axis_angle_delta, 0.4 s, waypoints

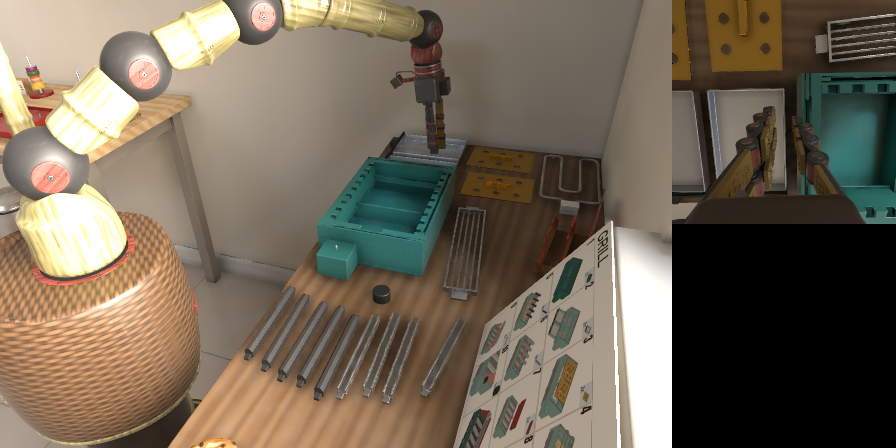R 862 118 918, 10 -9 -99, -67 -75 0, 18. Base. Camera 246 -886 1458, 26 79 -55, 93 -36 -6

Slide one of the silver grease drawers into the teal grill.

position: 0.0 -0.5 0.1; rotation: 0.46 0.13 -0.88 0.6
base: 0.1 2.0 0.0
